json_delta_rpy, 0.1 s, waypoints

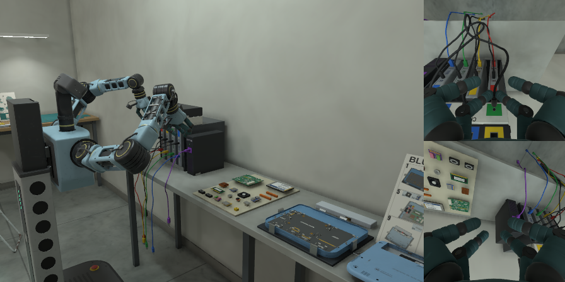R 434 -336 1016, 49 18 -85, -34 94 0, 36, tips 19 -26 111, 19 26 111, -19 18 131, -19 -18 131. L 492 92 1010, 28 0 -96, 0 100 0, 37, tips 19 27 111, 19 -26 111, -19 -9 129, -19 9 129. Base. Camera -317 -1495 1324, 60 77 -24, 79 -62 -1

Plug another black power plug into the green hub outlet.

{"right": {"position": {"x": 0.0, "y": 0.6, "z": 0.2}, "rotation": {"roll": 0.1, "pitch": 0.3, "yaw": -0.4}, "thumb": {"thumb_x": 0.0, "thumb_y": -0.1, "thumb_z": 0.0}, "index": {"index_x": 0.0, "index_y": 0.2, "index_z": 0.1}, "middle": {"middle_x": 0.0, "middle_y": 0.4, "middle_z": -0.5}, "ring": {"ring_x": 0.0, "ring_y": -0.7, "ring_z": -0.3}}, "left": {"position": {"x": 12.8, "y": 0.1, "z": 0.0}, "rotation": {"roll": -0.1, "pitch": -0.6, "yaw": 0.2}, "thumb": {"thumb_x": 0.0, "thumb_y": 0.1, "thumb_z": 0.0}, "index": {"index_x": 0.0, "index_y": -0.5, "index_z": 0.5}, "middle": {"middle_x": 0.0, "middle_y": 19.1, "middle_z": -10.1}, "ring": {"ring_x": 0.0, "ring_y": -18.5, "ring_z": -10.5}}, "base": {"forward": -0.4, "left": 0.0, "turn_left": 0.0}}
